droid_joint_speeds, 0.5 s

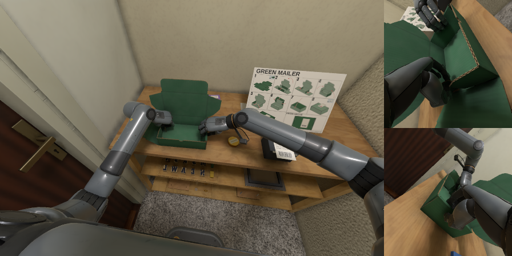R joints 49 49 -62 99 100 -38 -59, 556 -2 60, 22 27 -94, -8 96 26, 8, tips 15 40 119, 25 65 124, 6 65 124, -14 64 121. L joints 13 22 -9 101 43 -70 -60, 602 220 36, 37 14 -92, -36 93 0, 0, tips 16 -36 107, 24 -50 109, 6 -45 62, -14 -43 57. Torso joints 685. Base. Head 8 50. Camera 123 12 616, 64 9 -77, 14 -99 0

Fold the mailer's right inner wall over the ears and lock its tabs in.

[-0.11, 0.00, 0.20, -0.02, 0.27, -0.08, -0.28, 1.00, -0.001, 0.003, 0.000, -0.001, -0.008, -0.003, 0.000, -0.007, -0.001, 0.000, 0.000, 0.000, -0.01, 0.00, 0.00, 0.01, 0.00, 0.00, 0.00, 1.00, 0.000, 0.000, 0.000, 0.000, 0.000, 0.000, 0.000, 0.000, 0.000, 0.000, 0.000, 0.000, 0.001, 0.000, 0.000, -0.004, 0.00, 0.00]
